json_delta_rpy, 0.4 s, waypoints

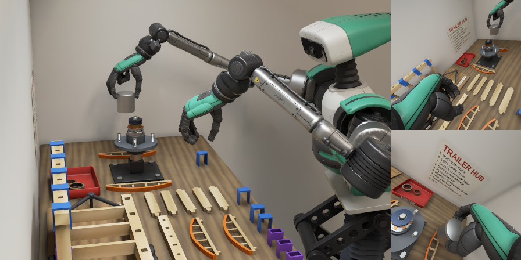R 709 -229 1083, 1 1 -100, 99 15 1, 50, tips 15 14 124, 24 79 125, 6 80 125, -10 42 56, -22 41 51. L 469 263 1115, -7 -25 -97, -97 25 0, 22, tips 15 -28 125, 21 -65 126, 4 -65 125, -13 -66 122, -27 -68 109. Base. Camera 497 1538 1541, -1 -95 -31, -100 0 2

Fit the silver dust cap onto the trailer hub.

{"right": {"position": {"x": -31.2, "y": 85.8, "z": 26.6}, "rotation": {"roll": -0.1, "pitch": 0.1, "yaw": 2.1}, "grip": 0.37, "thumb": {"thumb_x": 1.8, "thumb_y": 24.2, "thumb_z": -4.8}, "index": {"index_x": -1.5, "index_y": -13.2, "index_z": -1.8}, "middle": {"middle_x": 0.0, "middle_y": -12.2, "middle_z": -2.7}, "ring": {"ring_x": -1.0, "ring_y": 0.9, "ring_z": -0.9}, "little": {"little_x": 0.3, "little_y": 0.0, "little_z": -0.1}}, "left": {"position": {"x": -0.2, "y": 0.1, "z": 0.5}, "thumb": {"thumb_x": 0.1, "thumb_y": 0.7, "thumb_z": -0.1}, "index": {"index_x": 0.0, "index_y": -0.3, "index_z": 0.1}, "middle": {"middle_x": 0.0, "middle_y": -0.3, "middle_z": 0.0}, "ring": {"ring_x": 0.0, "ring_y": 0.1, "ring_z": 0.0}, "little": {"little_x": 0.0, "little_y": 0.2, "little_z": 0.0}}}
